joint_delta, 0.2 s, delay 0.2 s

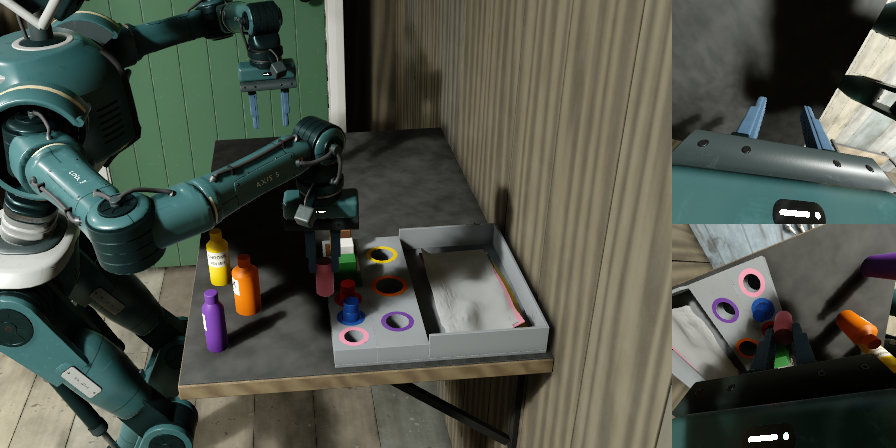R joints 84 61 -77 97 88 -97 -49, 472 -337 950, 0 1 -100, -99 11 0, 24. L joints 92 38 -77 111 -84 102 -14, 407 128 1005, 0 0 -100, -100 -4 0, 49. Torso joints 358. Base. Camera 405 -1355 1608, 7 86 -50, 99 -10 -3

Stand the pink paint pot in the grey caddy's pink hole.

R498491503378479503353496
